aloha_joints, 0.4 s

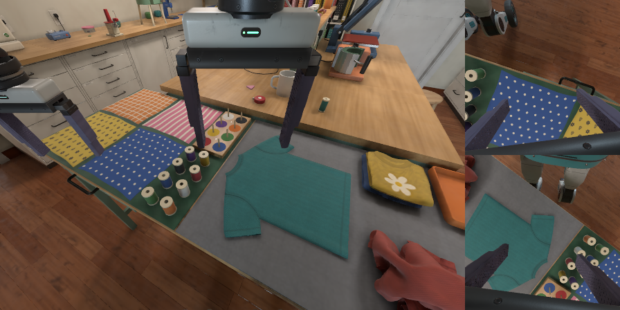R joints 123 16 -89 93 -58 98 -100, 372 -17 1071, 0 0 -100, 0 100 0, 128. L joints -34 127 30 92 120 -80 19, 458 403 961, 0 0 -100, 0 100 0, 128. Torso joints 288. Base. Head 0 46. Camera 150 1 1258, 70 0 -72, 0 -100 0
[-0.595, 2.212, 0.518, 1.605, 2.092, -1.395, 0.335, 1.00, 2.144, 0.275, -1.549, 1.625, -1.004, 1.709, -1.744, 1.00, 0.288, 0.000, 0.000, 0.000, -0.001, 0.799]

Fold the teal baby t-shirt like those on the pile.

[-0.598, 2.216, 0.520, 1.606, 2.093, -1.392, 0.338, 1.00, 2.145, 0.281, -1.548, 1.631, -1.005, 1.708, -1.744, 1.00, 0.288, 0.000, 0.000, -0.150, -0.001, 0.800]
